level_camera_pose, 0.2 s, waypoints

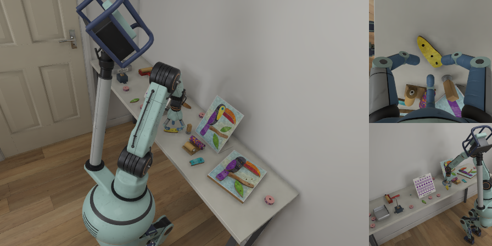R 71 946 1091, 1 100 2, 84 -2 54, 47, tips 0 -32 133, 27 15 132, -27 16 133. Base. Camera 981, 9 63 77, 99 -15 0
R518736523501600502584498554047t500500500i500500500m500500500 B500500500

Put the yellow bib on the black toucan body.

R517738523500600500584500554047
